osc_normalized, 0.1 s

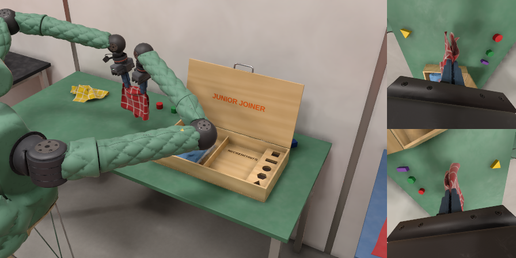R 749 -109 271, 8 16 -98, -99 9 -6, 3. L 758 -6 271, 5 -17 -98, 99 -9 6, 3. Base. Camera -532 -1178 1172, 70 43 -56, 52 -85 0

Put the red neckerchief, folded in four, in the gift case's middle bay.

[0.025, -0.042, 0.000, -0.003, -0.009, 0.046, 0.91, 0.000, -0.041, 0.001, -0.003, -0.010, 0.046, 0.90, 0.000, 0.000, 0.000]
